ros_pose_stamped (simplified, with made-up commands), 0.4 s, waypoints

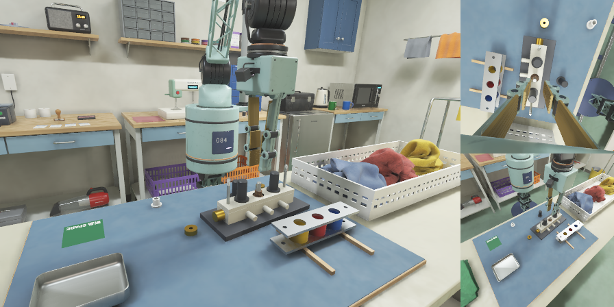R 751 -223 162, -2 0 -100, -100 -9 2, 33. Base. Camera 1240 -587 354, -83 47 -29, 49 87 3
pose: {position: {x: 0.7506, y: -0.2234, z: 0.1620}, orientation: {x: 0.739, y: -0.674, z: -0.009, w: 0.005}}
gripper: {position: 0.0334}
base: {forward: 0.0000, left: 0.0000, turn_left: 0.000}

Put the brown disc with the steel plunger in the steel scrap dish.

pose: {position: {x: 0.7573, y: -0.2241, z: 0.0914}, orientation: {x: 0.739, y: -0.674, z: -0.001, w: -0.001}}
base: {forward: 0.0001, left: 0.0001, turn_left: 0.000}
